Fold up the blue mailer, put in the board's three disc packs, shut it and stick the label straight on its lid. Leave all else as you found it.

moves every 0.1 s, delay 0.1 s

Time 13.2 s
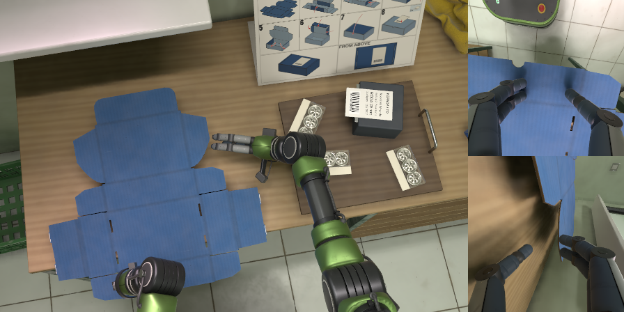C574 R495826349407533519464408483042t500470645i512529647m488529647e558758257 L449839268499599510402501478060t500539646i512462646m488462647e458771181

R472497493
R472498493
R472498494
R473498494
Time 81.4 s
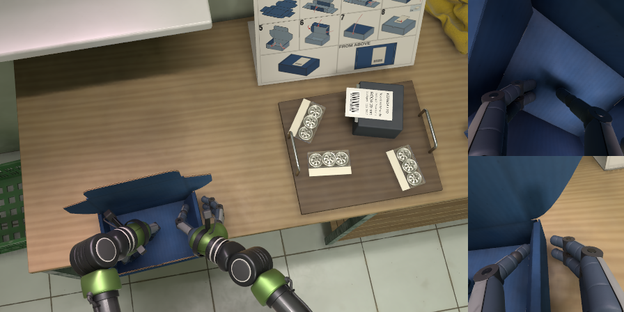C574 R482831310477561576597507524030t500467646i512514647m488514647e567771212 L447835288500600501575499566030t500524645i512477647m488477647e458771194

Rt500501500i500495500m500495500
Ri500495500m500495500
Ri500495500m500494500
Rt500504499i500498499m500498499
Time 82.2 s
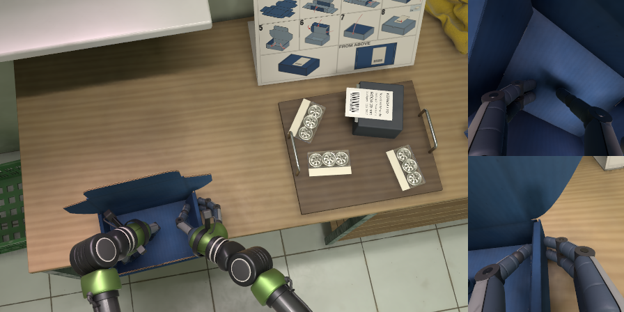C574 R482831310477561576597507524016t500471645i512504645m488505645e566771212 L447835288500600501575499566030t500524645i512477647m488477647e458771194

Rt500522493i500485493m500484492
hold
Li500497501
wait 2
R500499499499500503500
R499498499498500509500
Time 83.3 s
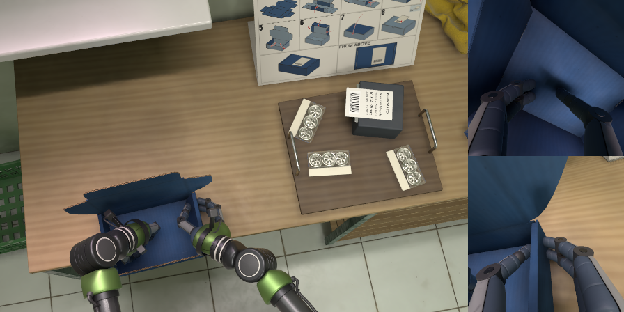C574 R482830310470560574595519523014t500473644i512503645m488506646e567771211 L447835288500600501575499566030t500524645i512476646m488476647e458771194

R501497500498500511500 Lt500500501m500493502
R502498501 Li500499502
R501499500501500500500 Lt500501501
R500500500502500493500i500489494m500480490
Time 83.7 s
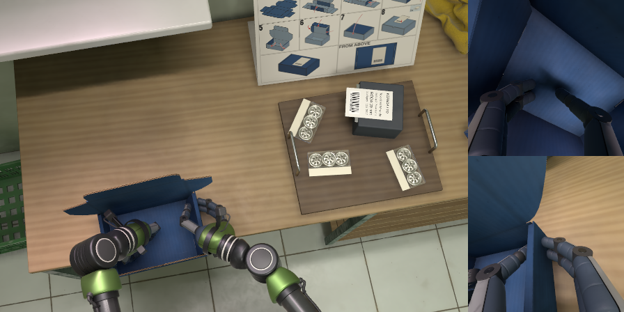C574 R482830310462559572592531523014t500473644i512501644m488507646e568771210 L447835288501600501575499566030t500523645i512476646m488476647e458771194

R499501500503501488500 Lm500494502
R499501499503501486500
R499503499503501487500 Li500499501
R500504499502500489500t500518494i500490494m500484492
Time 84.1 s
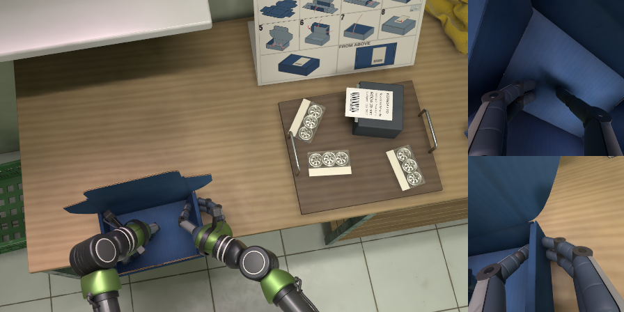C574 R482831310470560574595520523014t500473644i512502645m488505646e567771211 L447835288500600501575499566030t500524646i512477647m488477647e458771194

R500507499502500491500t500519493i500487493m500484491
R500509499501500492500t500520493i500486492m500483491
R500511499501500492500i500485492
R501513499500499491500
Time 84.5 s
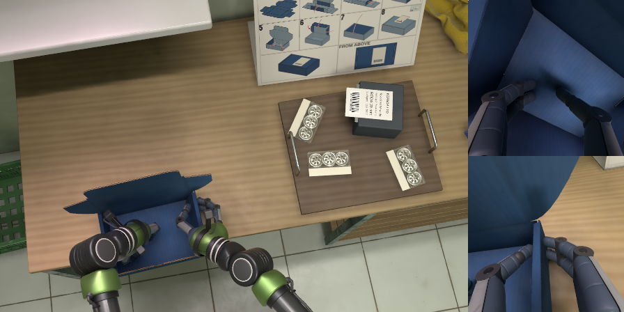C574 R482831310477560576597509523013t500474644i512503645m488505646e566771212 L447835288500600501575499566030t500524646i512477647m488477647e458771194

R501513499500499492500
hold
hold
Lt500500499
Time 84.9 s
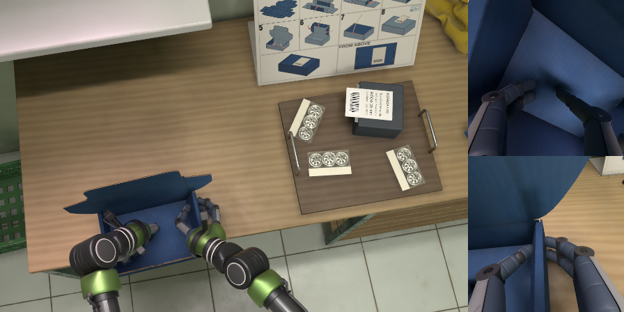C574 R482831310480560577597502523014t500474643i512504645m488505645e566771212 L447835288500600501575499566030t500524646i512477647m488477647e458771194

hold
hold
R501508499497500503500 Li500498501m500493502
R500501499495500512500
R500498499494499518500
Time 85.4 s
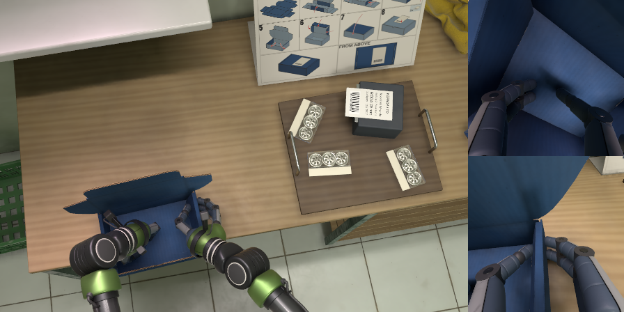C574 R482831310479560577597505523014t500474643i512504645m488505646e566771212 L447835288500600501575499566030t500524645i512477646m488477646e458771194

R501497499495499519500
R501496500496499517500t500520493i500486493
R501496499497500516500 Li500500501m500497501
R500496500498500513500i500489494 Lt500497500i500503500m500503500
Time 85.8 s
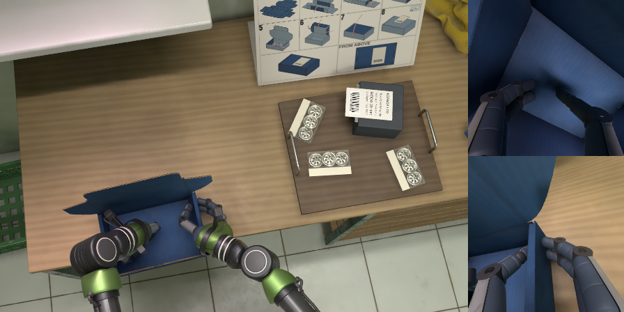C574 R482830310466560572594527523010t500476643i512501644m488506646e567771211 L447835288500600501575500566030t500524645i512476646m488476647e458771194

R500497500 Lt500493499i500506499m500506499
R500498500500500500500i500491495m500481490 Lt500490497i500509498m500508498
R499500499502500492500t500516494i500490495m500478488 Lm500508498
R498502499503500486500 Lt500496499i500506499
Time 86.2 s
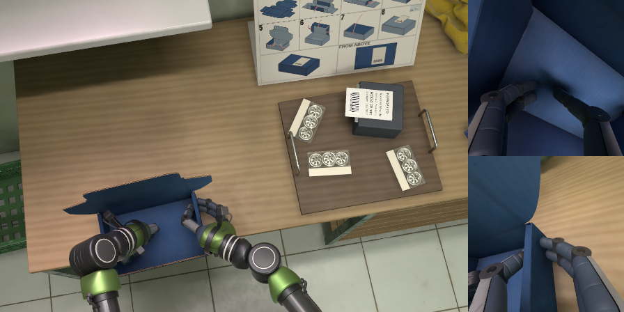C574 R482830310462558572592533522005t500480643i512499643m488505646e568771210 L446836288500600501575499566020t500517643i512479645m488480645e458771194

R497503499504500484500 Lt500501501i500502501m500501500
R498504499503500485500 Lt500509503i500494503m500494503
R498504498503500488500 Lt500509503i500493503m500493503
R499507498502500491500 Lt500510503i500492503m500492503
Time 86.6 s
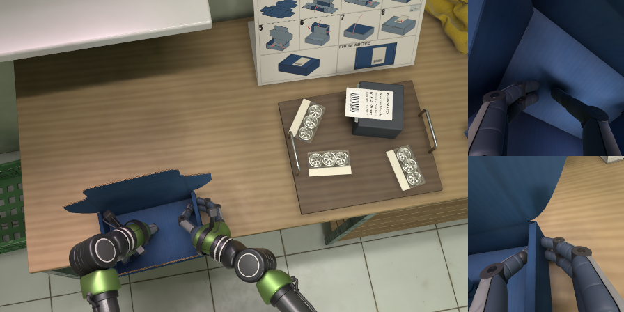C574 R482831311473561575596514523004t500480643i512500644m488503645e567771211 L447836288500600501575499566020t500518643i512481645m488481645e458771194

R499509498501500492500i500488494m500481490 Lt500509502i500492503m500492503
R499511498500499492500 Lt500509502i500492503m500492503
R499512498500499492500 Lt500508502i500492503m500492503
R499513498500500493500 Lt500506502i500491503m500491503
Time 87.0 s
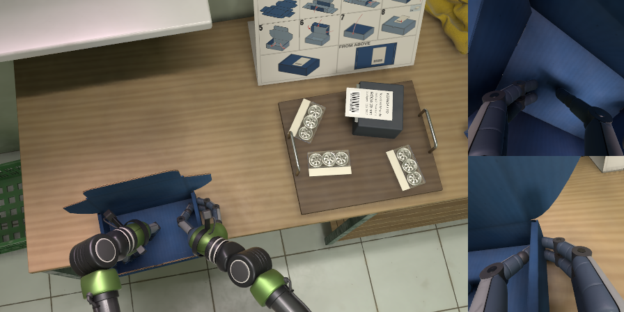C574 R482831311479560577597505523004t500480642i512500644m488502645e566771212 L447836288501600502576498565027t500524645i512480646m488480645e458771194

Rt500516494i500486493m500485492 Li500491503m500491503
Li500491503m500491503
Li500491503m500491503
Lt500502501m500491503
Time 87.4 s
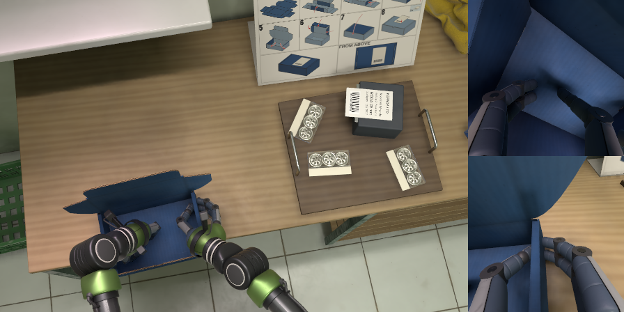C574 R482831311481560578597501523004t500480642i512501644m488501645e566771212 L447835288501600502576498566031t500527646i512478647m488478646e458771194

Li500491503m500490503
R500510498 L499501498t500501501
R500508499 L498488498
R500506499499500499500 L495472497502502501500t500499500i500491502
R500504499 L492456497507507504500t500497499i500499500m500499500
R500502499500500500500 L489447493512513509500i500505498m500506498
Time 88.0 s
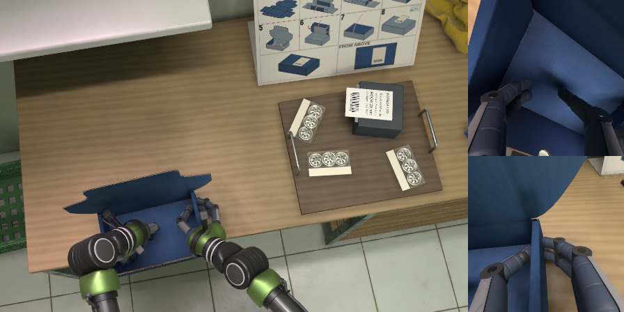C574 R482831311481560578597501523004t500480642i512501644m488501645e566771212 L446832288501600502576499565040t500527647i512470649m488470649e458771193

R500501500 L487444490516518512500t500498499i500507498m500507498
R504500504501501500500 L485452487517523514500i500505498
R509500511501502500500 L484466486516527514500m500503499
R514500518500503500500 L485479485514530515500
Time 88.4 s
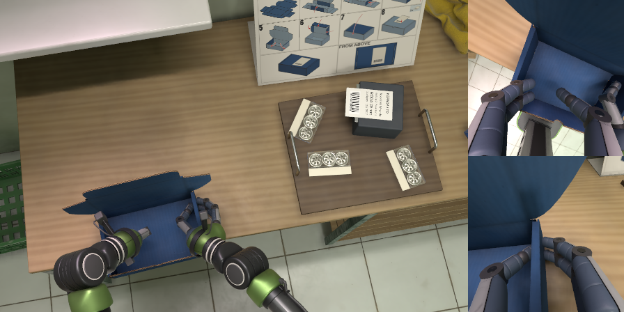C574 R482831311481560578597501523004t500480643i512501644m488501645e566771212 L442813285490598519587499549031t500524646i512476647m488476647e461771186

R516500521500504500500t500511497i500491496m500490496 L485485485513532515500
R517500521500504500500t500510497 L485487485512532515500
R517501520500504500500m500490495 L485487485512532514500
R517501520500504500500 L485487485512532514500
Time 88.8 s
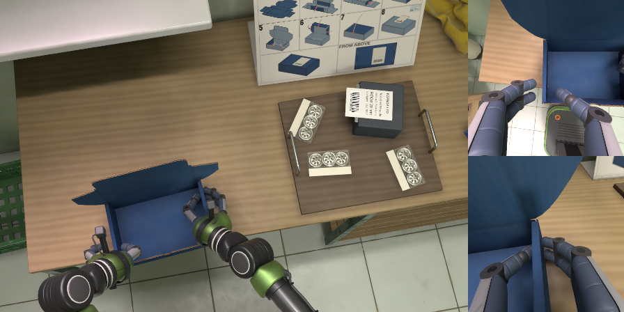C574 R487831318484560579598501519004t500480643i512501645m488501645e565771214 L436807281484590540598511515030t500524646i512477647m488477647e464770179

R517501521500504500500 L484487484513532514500
R517501521500504500500 L484487484512532515500
R517501521500504499500 L483486483512532515500
R516500521500504500500t500513496i500490495m500489494 L483485481512531518500
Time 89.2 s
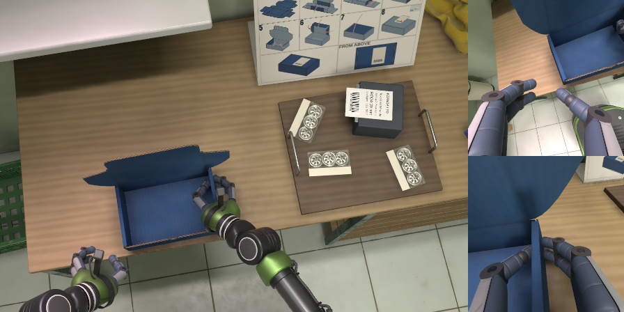C574 R493831326488560579599501514004t500479643i512500645m488501645e563771216 L430802276489580559594528480030t500524646i512477647m488477647e468770177

R517500521500504500500t500515495i500488494m500487493 L482484479514528520500
R517501521500504500500t500518493i500486493m500485492 L482484477514527523500
R517501520500504500500t500514495i500489494m500488493 L481483476513527525500
R513500516t500516494i500487493m500486492 L485487480510522521500
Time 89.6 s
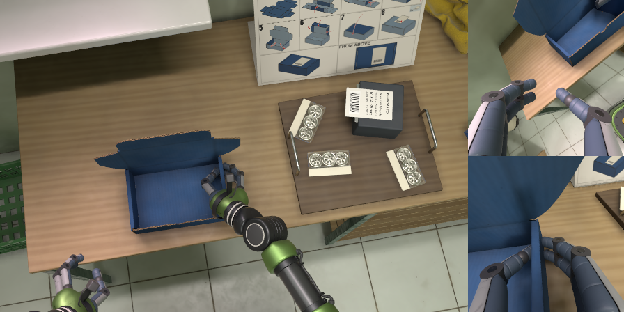C574 R498831333492560580600501510004t500480643i512500645m488501645e562770220 L424796269495568574572553456030t500524646i512477647m488477647e473769177

R508500509500502500500t500517493 L491492488505513513500
Rt500519493i500485492m500484492
L500499499
hold
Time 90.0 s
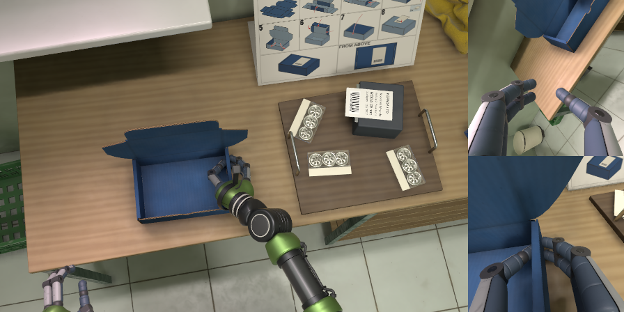C574 R501831338494560580600501507004t500480643i512500645m488501645e561770222 L420793264499561580551569448030t500524646i512477647m488477647e477768176

Rt500518493i500486493
Rt500509497i500493497m500492496
Rt500499500i500501500m500501500
Rt500498500i500502500m500502500
Rt500498500i500503500m500503500
R500500500t500497500i500504500m500504500
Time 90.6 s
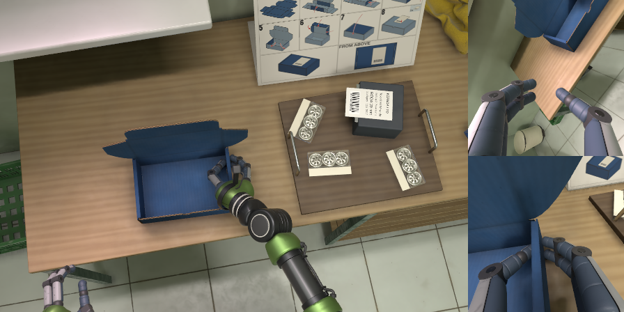C574 R502831338494560580600501507008t500477643i512502645m488503646e561770222 L420793265498561579551569448030t500524646i512477647m488477647e477768176

Rt500490501i500514500m500514500
Rt500488502i500520501m500519501
Rt500492502i500519502m500518501
Rt500499501i500512501
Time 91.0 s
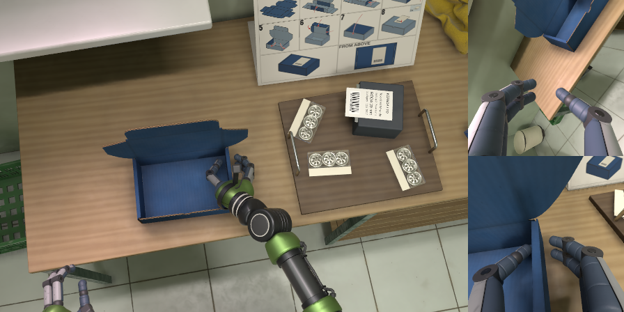C574 R502831338494560580600501507033t500467645i512517646m488517646e561770222 L420793265498561579551569448030t500524646i512477647m488477647e477768176

Rt500503500m500506500
R498493497498499499500t500505500 L497499500501502501500
R495484493495497499500t500506500 L493498502502504503500
R494472487490496499500t500504500i500501500 L488498503503507505500
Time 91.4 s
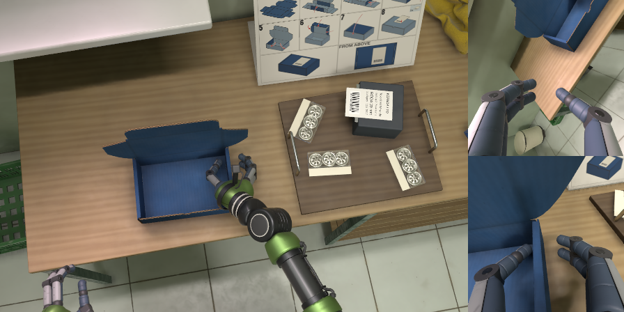C574 R501830337494561579600500507039t500470645i512525646m488526647e561770222 L420793265499560580550569448030t500524646i512477647m488477647e477768176

R495464480485497499500 L486498503504508506500
R502457476481499498500 L486498504504509506500
R511452474479500496500 L486498504503509506500
R524452476478501495500 L486498504503509506500
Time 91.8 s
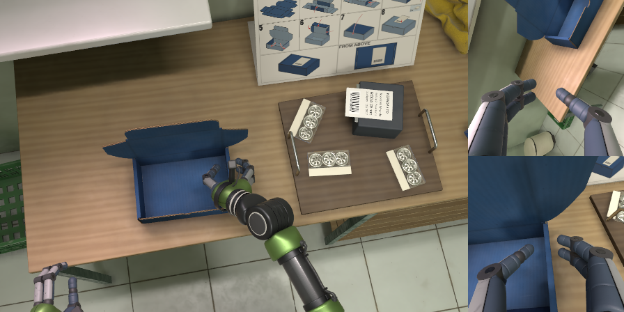C574 R500818330492574567599500511036t500473645i512526646m488526647e563771219 L415792266503557582540575447030t500524646i512477647m488477647e474769180

R536454479479500494500 L486497504502509507500
R548463482483499495500 L487498504502509507500
R556474484487499496500 L487497504502509507500
R561484484491499497500 L487498504502510506500
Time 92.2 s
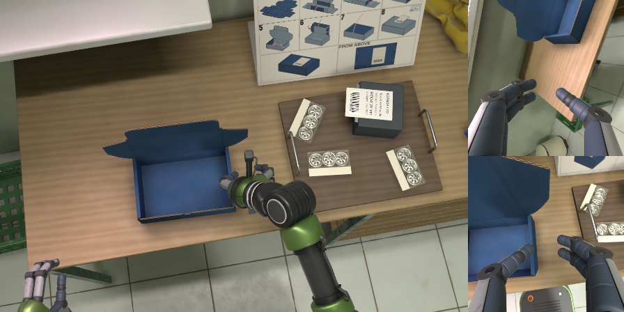C574 R513803323497587549599497512036t500473645i512526646m488526647e563771220 L410791268508555583528579445030t500524646i512477647m488477647e470770184

R562489484493500497500 L486497504502510506500
R563491484494500497500 L486498504502510506500
R563493485494500497500 L486497504502510507500
R563493485494501497500 L486498504501510507500
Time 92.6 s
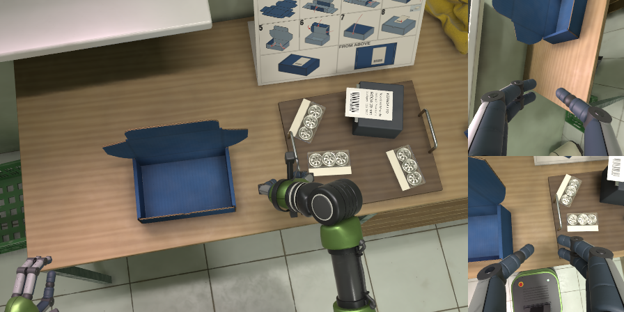C574 R534799318500591541599494513036t500473645i512526646m488526647e566771216 L405791270514554583515582444030t500524646i512477647m488477647e464771187

R563493486494501497500 L486497504501511507500
R563493485494501497500 L489498503500509505500
R563493485494500498500
R550494488496500498500
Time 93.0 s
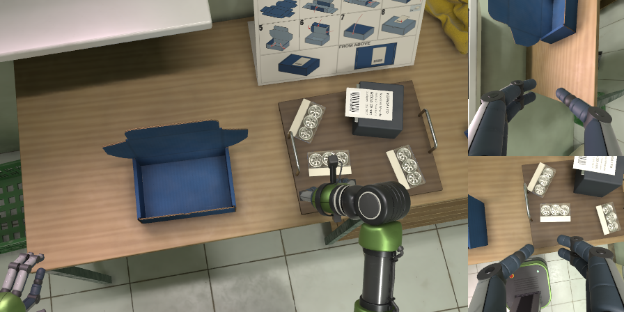C574 R556797313503594535599492512036t500473645i512526646m488526647e568771214 L401790271520555581502583444030t500524646i512477647m488477647e459771191

R530496493
R512498497499500499500
hold
hold
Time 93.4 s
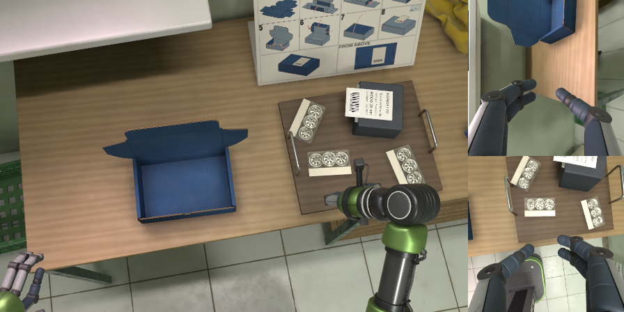C574 R567796311504595532599492512036t500473645i512526646m488526647e568771215 L401790271520555581502583444030t500524646i512477647m488477647e458771191

hold
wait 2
R501500498 L501499498
hold
hold
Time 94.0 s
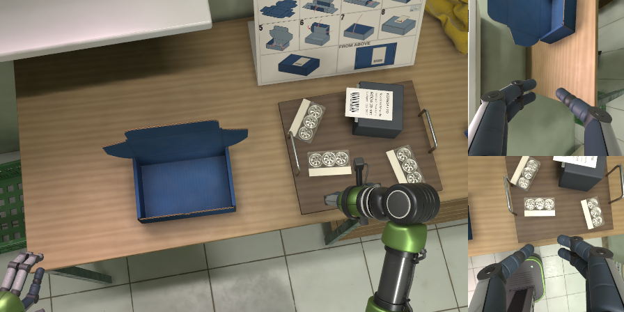C574 R567796311504595532599491512036t500473645i512526646m488526647e568771215 L401790271520555581502583444030t500524646i512477647m488477647e458771191

hold
B501499500
B507493500
B518483500
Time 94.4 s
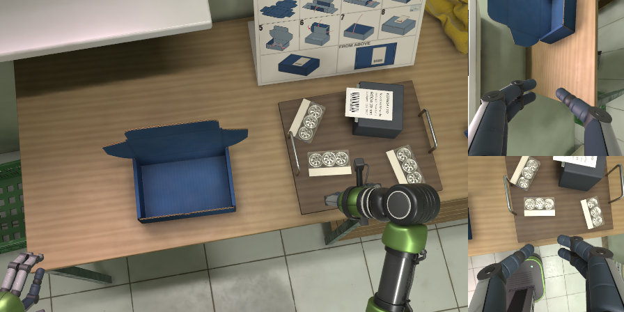C574 R567796311504595532599491512036t500473645i512526646m488526647e568771215 L401790271520555581502583444030t500524646i512477647m488477647e458771191

B529472500
B536464500
B539461500
B537463500
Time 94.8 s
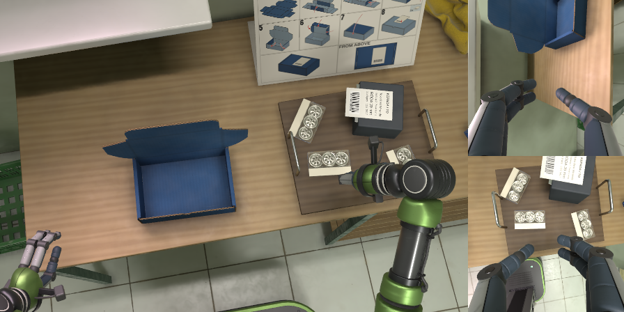C574 R577796325504595532599491512036t500473645i512526646m488526647e577771227 L411790285520555581502583444030t500524646i512477647m488477647e467771203

B531470500
B521480500
B509491500
hold
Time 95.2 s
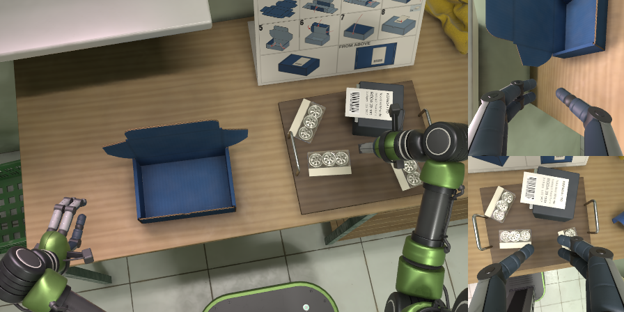C574 R587797340504595531599492512036t500473645i512526646m488526647e587771242 L421790300520555581502582443030t500524646i512477647m488477647e477771219

L497499496501500500500
R500499499
hold
hold
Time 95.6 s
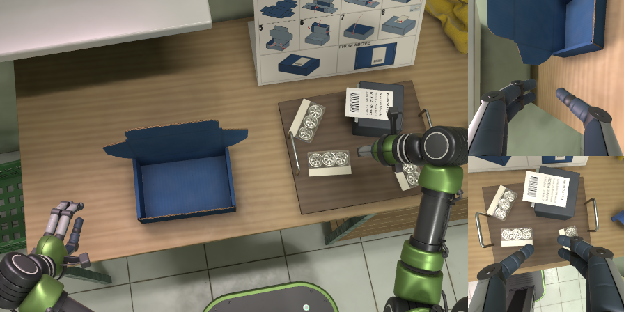C574 R585796338504595532599491512036t500473645i512526646m488526647e587771243 L419790298520554581502583444030t500524646i512477647m488477647e478771219

L502500501
hold
hold
hold
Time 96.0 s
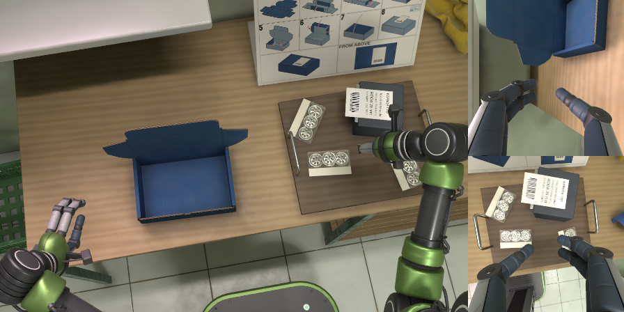C574 R586796339504595531599491512036t500473645i512526646m488526647e587771243 L420790299520555581502583444030t500524646i512477647m488477647e478771219

hold
hold
R493501506499494500500t500496500i500505500m500505500
R486503513498489500500t500487500i500513500m500513500
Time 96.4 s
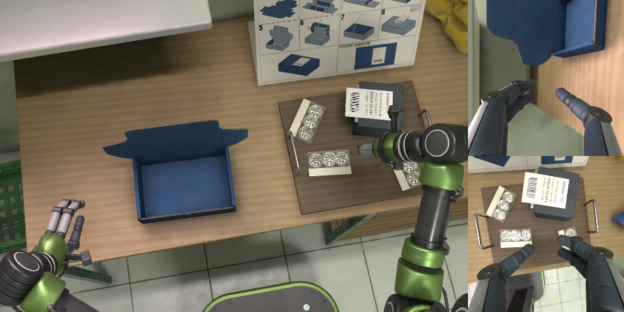C574 R586796339504595532599491513037t500473645i512526647m488526647e587771243 L420790299520555581502583444030t500524646i512477647m488477647e478771219

R481504518498485500500t500480500i500520500m500520500
R480505519497484500500t500475500i500525500m500525500
R479504519498484500500t500474500i500527500m500527500
R479504519499485501500t500478500
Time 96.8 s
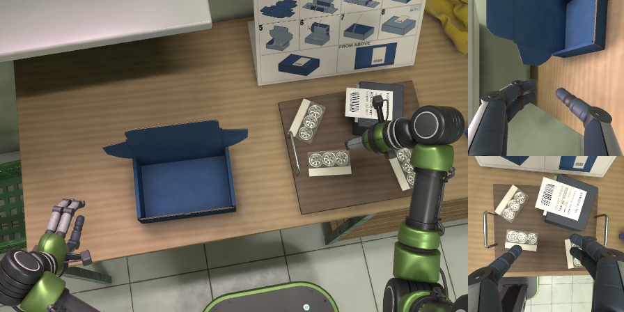C574 R579798345499596529595491530084t500449646i512550647m488550647e588770251 L420790299520555581502583444030t500524646i512477647m488477647e478771219

R479504518501486501500t500486499i500515499m500515499
R479504518502487501500
R479504518502488500500t500497500
R479504519502488500500
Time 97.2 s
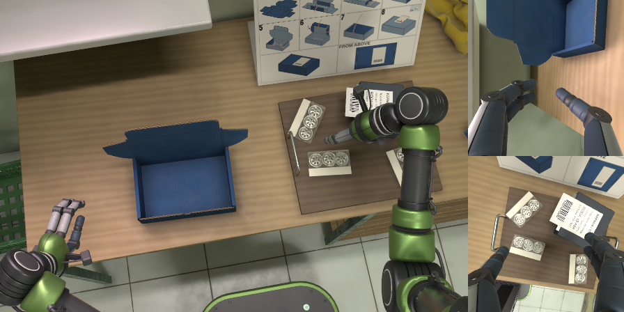C574 R571799351494595529589492546120t500431645i512568647m488568647e588769259 L420790299520555581502583444030t500524646i512477647m488477647e478771219

R480504519502488500500
R480504518502488500500
R480504518502488500500
R480505518502488500500
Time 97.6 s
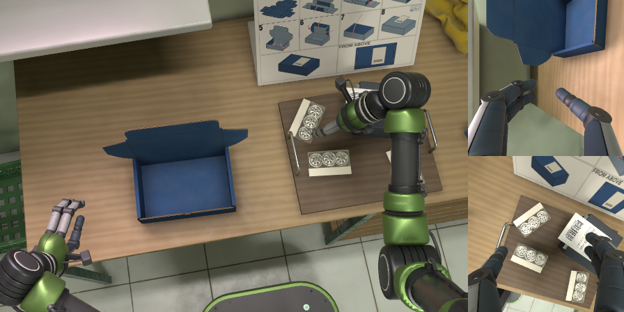C574 R564801358490595530581491558122t500430646i512569646m488569646e586767267 L420790299520555581502583444030t500524646i512477647m488477647e478771219

R481507517501488500500
R482508516501488499500
R485510514501487498500
R488514511501487498500
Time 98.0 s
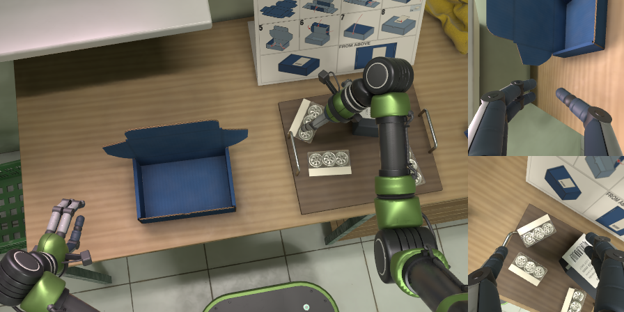C574 R557804364486595529572489569122t500430646i512569646m488569646e584764275 L420790299520555581502583444030t500524646i512477647m488477647e478771219

R492519506501486497500
R496522502501487497500
R499517500501490497500
hold
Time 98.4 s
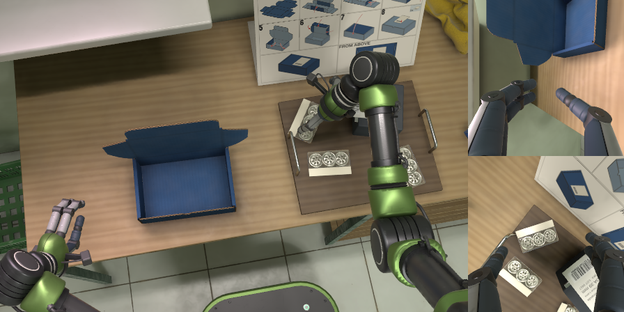C574 R554811367485595528559486580122t500430646i512569646m488569646e582762279 L420790299520555581502583444030t500524646i512477647m488477647e478771219

hold
R501499499500500500500
hold
R501502500499500500500
R500516502495495499500
R500531503490490499500
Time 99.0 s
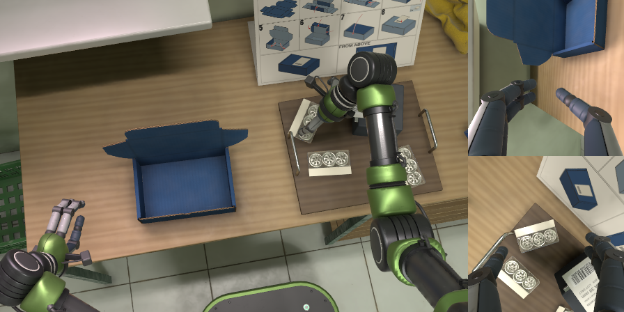C574 R554812367485595527557486581122t500430646i512569646m488569646e582761280 L420790299520555581502583444030t500524646i512477647m488477647e478771219

R499540503487487498500
R498539500487487499500
R498533496491491499500
R498527493
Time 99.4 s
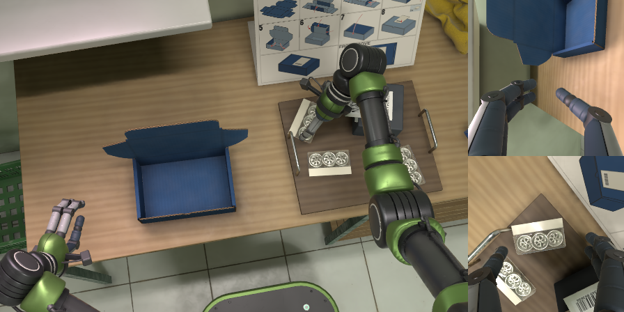C574 R554825368484598512545496589122t500430646i512569646m488569646e580754292 L420790299520555581502583444030t500524646i512477647m488477647e478771219

R499520493
R499512496
R500506498500500500500
hold
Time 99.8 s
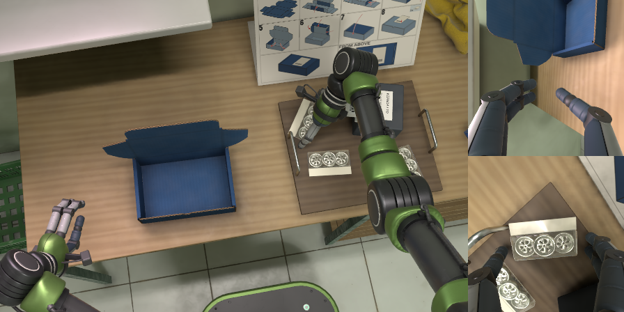C574 R553833366484598508542500591122t500430646i512569646m488569646e579751296 L420790299520555581502583444030t500524646i512477647m488477647e478771219

hold
hold
hold
Rt500508500i500491500m500491500
Rt500512500i500488500m500488500
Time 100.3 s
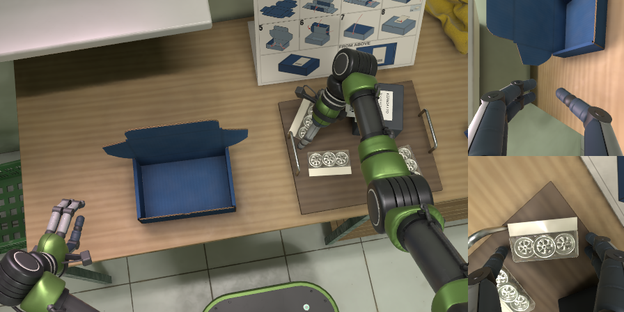C574 R553833366484598508542499591122t500430646i512568646m488569646e579751296 L420790299520555581502583444030t500524646i512477647m488477647e478771219

Rt500511500i500488500m500487501
Rt500499500i500488500m500486501
Rt500495500i500501500m500486501
Rt500505501i500498501m500497501
